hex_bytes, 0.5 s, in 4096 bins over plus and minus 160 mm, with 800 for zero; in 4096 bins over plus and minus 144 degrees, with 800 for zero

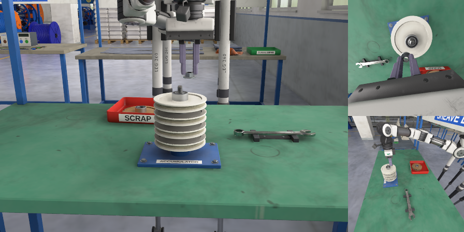R 37 138 818, 1 100 1, -100 1 -2, 18. Base. Camera 358, 0 30 95, 100 1 0

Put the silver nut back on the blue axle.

92C90C8757FC80378EFFF800800800
